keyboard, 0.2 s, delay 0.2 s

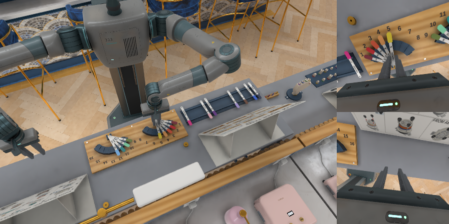R -583 954 379, 0 100 0, -92 0 -40, 38. L -56 1022 582, 0 100 0, -96 0 -26, 15. Base. Camera 1067, 1 85 53, 100 -1 0

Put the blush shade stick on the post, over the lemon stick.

L> d3 r13 w1 z10
